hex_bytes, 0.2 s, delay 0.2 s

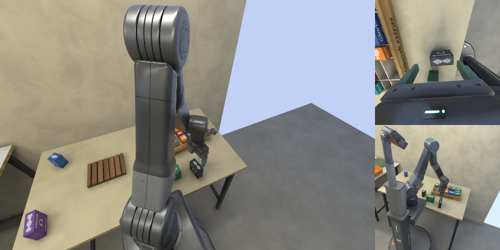R 45 641 429, 0 100 0, 56 0 -83, 98. Base. Camera 769, 0 70 72, 100 0 0

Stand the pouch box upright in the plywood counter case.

7F980A80F8008008001AC800800800
